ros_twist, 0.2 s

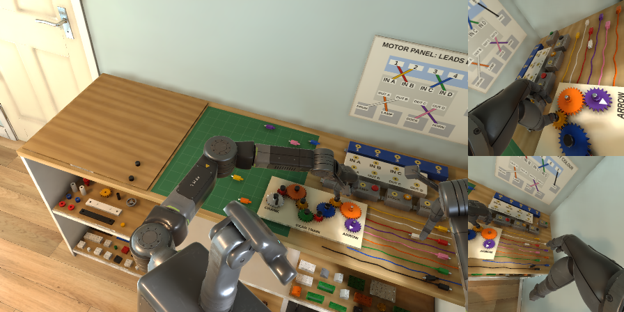R 568 -217 322, -1 0 -100, 100 0 -1, 96, tips 15 -12 123, 21 106 124, 4 106 125, -13 107 122, -28 104 102. L 698 55 63, 7 -3 -100, -93 35 -8, 21, tips 16 -29 125, 24 -64 125, 6 -64 125, -10 -41 66, -21 -39 59. Base. Camera -156 -222 1058, 51 47 -72, 71 -71 4

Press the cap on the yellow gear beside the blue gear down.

right_twist: {linear: {x: -0.008, y: 0.000, z: 0.004}, angular: {x: 0.00, y: 0.00, z: 0.00}}
right_gripper: {position: 0.096}
right_thumb: {thumb_x: 0.000, thumb_y: 0.000, thumb_z: 0.000}
right_index: {index_x: 0.000, index_y: 0.000, index_z: 0.000}
right_middle: {middle_x: 0.000, middle_y: 0.000, middle_z: 0.000}
right_ring: {ring_x: 0.000, ring_y: 0.000, ring_z: 0.000}
right_little: {little_x: 0.000, little_y: 0.000, little_z: 0.000}
left_twist: {linear: {x: -0.047, y: 0.015, z: -0.011}, angular: {x: 0.08, y: 0.24, z: 0.00}}
left_gripper: {position: 0.023}
left_thumb: {thumb_x: 0.001, thumb_y: 0.006, thumb_z: 0.001}
left_index: {index_x: 0.000, index_y: 0.000, index_z: 0.000}
left_middle: {middle_x: 0.000, middle_y: 0.000, middle_z: 0.000}
left_ring: {ring_x: 0.000, ring_y: 0.000, ring_z: 0.000}
left_little: {little_x: 0.000, little_y: 0.000, little_z: 0.000}
cmd_vel: {linear: {x: 0.000, y: 0.000}, angular: {z: 0.00}}
